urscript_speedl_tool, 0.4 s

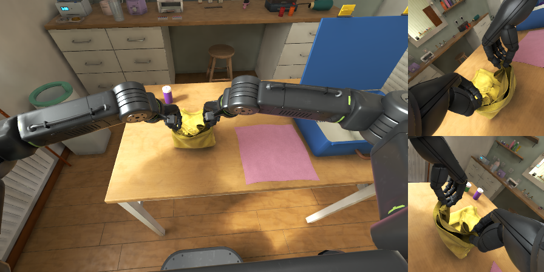R 16 414 370, -13 99 -8, -41 2 91, 0, tips 14 38 102, 17 50 106, 4 49 105, -11 44 102, -23 45 91. L -90 416 360, 14 99 -6, -27 -2 -96, 0, tips 13 -39 101, 19 -49 105, 3 -47 104, -11 -44 102, -23 -46 92. Base. Camera 540, 0 79 62, 100 0 0

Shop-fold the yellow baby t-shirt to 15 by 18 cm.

speedl(in_tool([-0.042, 0.112, -0.008, 0.15, 0.00, 0.02]), a=5) # right
rq_move(255) # right
set_thumb([0.000, 0.000, 0.000]) # right
set_index([0.000, 0.000, 0.000]) # right
set_middle([0.000, 0.000, 0.000]) # right
set_ring([0.000, 0.000, 0.000]) # right
set_little([0.000, 0.000, 0.000]) # right
speedl(in_tool([-0.040, -0.114, -0.008, -0.15, -0.01, -0.02]), a=5) # left
rq_move(254) # left
set_thumb([0.000, 0.000, 0.000]) # left
set_index([0.000, 0.000, 0.000]) # left
set_middle([0.000, 0.000, 0.000]) # left
set_ring([0.000, 0.000, 0.000]) # left
set_little([0.000, 0.000, 0.000]) # left
set_base([0.000, 0.000, 0.000])
